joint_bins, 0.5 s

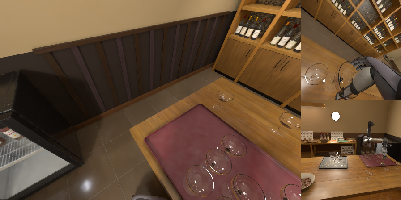R joints 134 58 40 37 -94 -74 45, 481 -640 1184, 0 0 -100, 30 -96 0, 81, tips 8 -7 104, 18 88 103, 3 89 103, -11 87 101. Torso joints 825. Base. Camera 131 6 1498, 68 9 -72, 13 -99 0

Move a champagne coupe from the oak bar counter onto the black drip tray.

127 127 128 127 128 128 129 213 128 128 128 128 128 128 128 128 128 128 128 128 128 78 103 75
